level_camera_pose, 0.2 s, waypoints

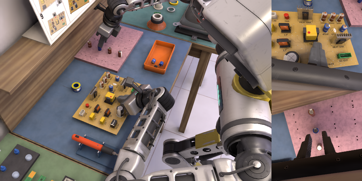R -116 714 862, -32 94 14, 39 0 92, 26. L -30 746 587, -61 63 49, 63 0 78, 0. Base. Camera 1535, 2 76 64, 100 -3 0
R471679466468594514539500592026 L493686397439563549563500578000 B500500500

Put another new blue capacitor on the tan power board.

R468679467465593515539500592026 L493688396440564548563500578000
